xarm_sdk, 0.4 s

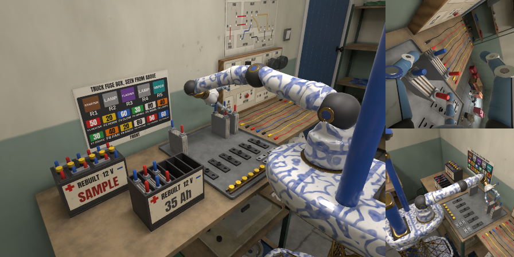R 688 -152 202, 1 -87 -50, -86 -26 44, 129, tips 0 -73 146, 62 36 147, -63 37 147. Base. Camera -193 747 666, 71 -55 -45, -63 -78 -4
arm.set_servo_cartesian([688.0, -151.8, 201.5, 138.9, -48.3, -40.1])
arm.set_gripper_position(771)
arm.move_thumb(0.0, -72.5, 146.2)
arm.move_index(62.3, 35.8, 147.0)
arm.move_middle(-63.0, 36.6, 146.6)
base.move(0.0, 0.0, 0.0)

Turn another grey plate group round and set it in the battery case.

arm.set_servo_cartesian([688.4, -150.4, 182.0, 139.0, -48.3, -40.0])
arm.set_gripper_position(772)
arm.move_index(62.6, 36.0, 146.9)
arm.move_middle(-62.7, 36.3, 146.5)
base.move(0.1, -0.1, 0.0)
